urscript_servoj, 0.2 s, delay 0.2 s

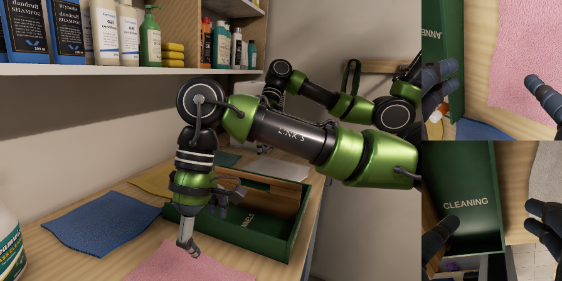R joints -9 17 97 40 -100 116, 559 -74 152, 0 1 -100, -8 -100 -1, 71, tips 0 -45 145, 12 44 147, -12 43 146. L joints 16 18 89 -17 -101 -111, 554 335 99, -1 -38 -93, 2 93 -38, 72, tips 0 45 145, 12 -44 147, -12 -44 146. Torso joints 757. Base. Camera 371 696 386, 43 -86 -27, -89 -45 2
servoj([-0.1574, 0.3036, 1.6847, 0.6930, -1.7422, 2.0162]) # right
rq_move(111) # right
set_thumb([0.000, -0.045, 0.145]) # right
set_index([0.012, 0.044, 0.147]) # right
set_middle([-0.012, 0.043, 0.146]) # right
servoj([0.2732, 0.3133, 1.5449, -0.3022, -1.7557, -1.9394]) # left
rq_move(109) # left
set_thumb([0.000, 0.045, 0.145]) # left
set_index([0.012, -0.044, 0.147]) # left
set_middle([-0.012, -0.044, 0.146]) # left
set_torso([0.757])
set_base([0.000, 0.000, 0.0000])

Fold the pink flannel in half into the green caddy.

servoj([0.0212, 0.2589, 1.7092, 0.7281, -1.8168, 1.8982]) # right
rq_move(110) # right
set_middle([-0.012, 0.044, 0.147]) # right
servoj([0.2669, 0.3249, 1.4770, -0.4811, -1.6387, -1.9262]) # left
rq_move(108) # left
